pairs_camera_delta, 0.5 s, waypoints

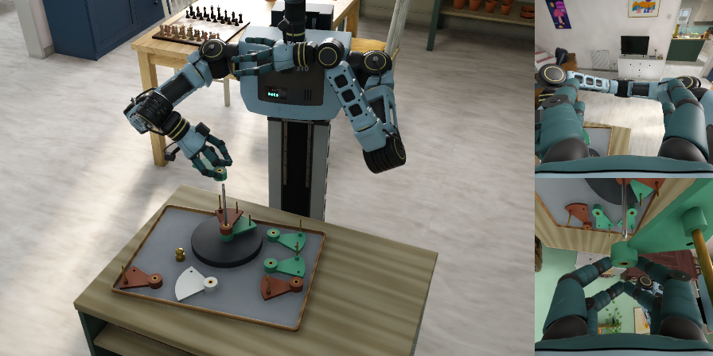R -109 -30 1423, 71 59 38, 6 -59 80, 26, tips 19 -21 130, 19 21 131, -19 5 125, -19 -5 125. L -59 -312 1457, -96 -2 26, 23 -56 80, 112, tips 19 66 131, 19 -66 131, -19 -66 131, -19 66 131. Base. Camera 1889, -1 -81 -59

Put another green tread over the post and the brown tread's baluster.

R: position x=+7 y=+89 z=+66 rotation rx=+0.3 ry=-2.6 rz=-0.8 grip=-14 thumb thumb_x=+0 thumb_y=+32 thumb_z=-16 index index_x=+0 index_y=-47 index_z=-34 middle middle_x=+0 middle_y=-27 middle_z=-21 ring ring_x=+0 ring_y=+28 ring_z=-21 | L: position x=+0 y=+0 z=+0 rotation rx=-0.1 ry=+0.0 rz=+0.1
